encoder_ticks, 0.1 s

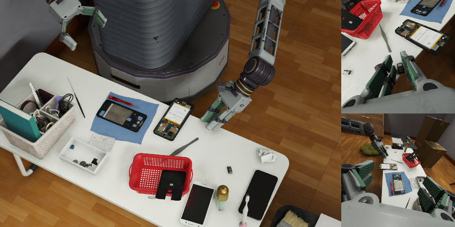R joints 11 20 -29 115 -117 63 -37, 491 55 263, 21 86 -47, 96 -26 -6, 112. L joints -22 28 20 94 74 -56 115, 462 467 31, 59 -40 -70, -56 -83 0, 23. Torso joints 97. Camera 1414 900 1558, -49 -30 -82, -48 87 -3
2169,2274,1720,3353,721,2768,1622,112,1794,2372,2280,3120,2893,1409,3351,23,97

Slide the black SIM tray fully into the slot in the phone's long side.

2170,2274,1720,3353,721,2768,1622,112,1793,2370,2280,3117,2894,1410,3348,13,96
